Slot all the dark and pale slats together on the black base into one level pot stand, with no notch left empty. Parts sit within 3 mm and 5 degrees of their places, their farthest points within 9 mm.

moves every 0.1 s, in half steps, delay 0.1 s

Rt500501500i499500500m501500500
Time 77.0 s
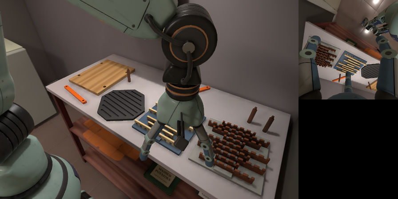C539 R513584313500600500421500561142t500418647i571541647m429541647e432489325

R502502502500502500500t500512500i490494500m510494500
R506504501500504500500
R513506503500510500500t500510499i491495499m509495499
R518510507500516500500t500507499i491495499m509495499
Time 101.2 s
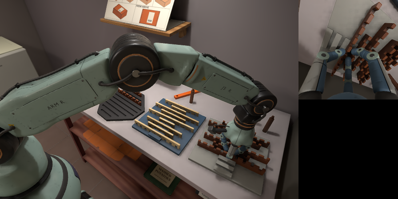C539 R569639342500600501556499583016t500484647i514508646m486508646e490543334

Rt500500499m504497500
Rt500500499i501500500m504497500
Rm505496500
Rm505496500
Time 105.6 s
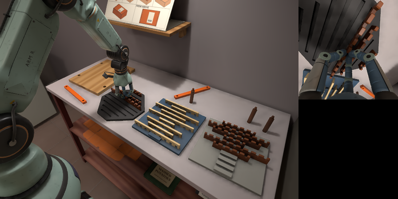C539 R464640432501600508569494572003t500487646i507505645m495505645e437512376

R499504496498500500500
R504504497496500503500
R504506501493500506500
R503506505489500508500
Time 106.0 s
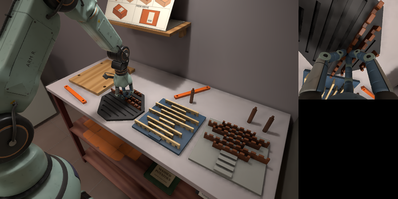C539 R464641432499600505569497572003t500487646i507505645m495505645e438513377

R503506505487500509500
R503504505489500508500
hold
hold
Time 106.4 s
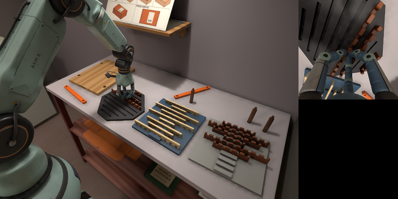C539 R464642433493600498569506572003t500487646i507505645m494505645e439517380

R500502500t500508496i494496496m508494495
hold
R500500500
hold
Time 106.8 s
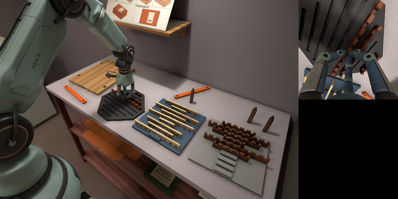C539 R464642433493600498569506572003t500487646i507505644m494505645e440517380

Rt500504498i497498498m504497497
Rt500500499i499500500m500499500
Rt500498500i502501500m498501500
Rt500496500i504502500m496502500
R500492500
R502480500i502501500
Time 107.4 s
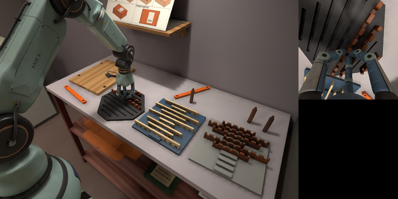C539 R464642433493600498569506572008t500484646i509506645m493506646e439517380

R511470492t500501500m497502500
R525464481t500501500i502501501m496502501
R546470464500498500500i503501501m496501501
R567484447500496498500i504501502
